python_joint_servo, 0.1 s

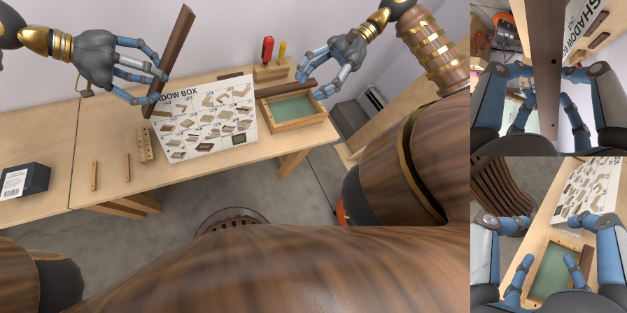R joints 87 73 -78 108 124 -99 46, 492 -396 287, -16 70 -69, 91 -16 -38, 97, tips 0 -59 179, 59 0 179, 0 58 179, -58 0 179. L joints 64 77 -73 126 110 -67 -66, 560 95 371, 6 -75 -66, 60 56 -57, 63, tips 0 40 178, 45 -2 178, 3 -42 178, -40 2 178. Torso joints 322. Base. Camera 94 -17 744, 41 -11 -91, -26 -97 0
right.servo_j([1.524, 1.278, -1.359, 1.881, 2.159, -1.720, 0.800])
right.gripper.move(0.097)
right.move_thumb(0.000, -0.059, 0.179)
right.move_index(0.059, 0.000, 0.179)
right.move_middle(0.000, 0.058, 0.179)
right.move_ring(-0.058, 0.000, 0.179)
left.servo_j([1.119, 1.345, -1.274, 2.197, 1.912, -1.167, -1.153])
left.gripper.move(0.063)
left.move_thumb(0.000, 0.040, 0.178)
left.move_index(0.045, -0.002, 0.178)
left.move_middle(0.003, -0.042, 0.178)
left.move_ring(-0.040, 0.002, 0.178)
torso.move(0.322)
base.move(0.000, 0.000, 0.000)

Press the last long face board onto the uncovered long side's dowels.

right.servo_j([1.532, 1.233, -1.348, 1.883, 2.268, -1.680, 0.882])
right.move_thumb(0.000, -0.058, 0.179)
right.move_middle(0.000, 0.059, 0.179)
right.move_ring(-0.059, 0.000, 0.179)
left.servo_j([1.095, 1.254, -1.292, 2.259, 1.865, -1.055, -1.131])
left.gripper.move(0.048)
left.move_thumb(0.000, 0.029, 0.174)
left.move_index(0.027, 0.011, 0.172)
left.move_middle(-0.010, -0.026, 0.172)
left.move_ring(-0.026, -0.010, 0.172)
torso.move(0.321)
